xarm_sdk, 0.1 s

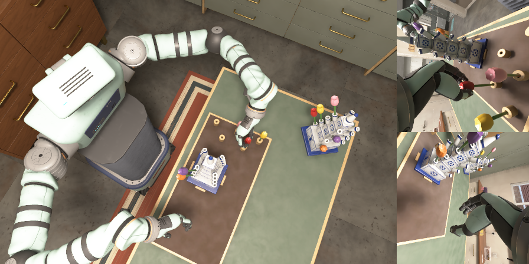R 552 -190 204, 36 -21 -91, 50 87 0, 41, tips 12 12 105, 18 66 106, 3 66 105. L 599 184 131, 42 -12 -90, 26 97 -1, 17, tips 13 -23 104, 18 -53 105, 3 -52 105. Base. Camera 590 -129 1102, -15 25 -96, 86 52 0
right.set_servo_cartesian([552.1, -190.1, 204.2, 179.9, 24.6, 150.1])
right.set_gripper_position(432)
right.move_thumb(12.4, 12.4, 104.7)
right.move_index(17.7, 65.9, 105.8)
right.move_middle(3.1, 66.1, 105.5)
left.set_servo_cartesian([598.9, 183.7, 131.2, -179.5, 26.1, 165.3])
left.set_gripper_position(179)
left.move_thumb(12.8, -23.2, 104.4)
left.move_index(17.6, -53.5, 105.4)
left.move_middle(3.0, -52.2, 105.2)
base.move(0.0, 0.0, 0.0)

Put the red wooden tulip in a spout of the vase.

right.set_servo_cartesian([552.2, -190.0, 204.2, 179.9, 24.5, 150.1])
right.set_gripper_position(434)
right.move_thumb(12.5, 11.9, 104.7)
right.move_index(17.7, 66.0, 105.8)
right.move_middle(3.2, 66.2, 105.4)
left.set_servo_cartesian([598.7, 184.7, 145.3, -179.5, 26.1, 165.4])
left.set_gripper_position(25)
left.move_thumb(13.9, -33.4, 101.3)
left.move_index(16.9, -45.8, 103.3)
left.move_middle(3.3, -49.7, 104.0)
base.move(0.0, 0.1, 0.0)
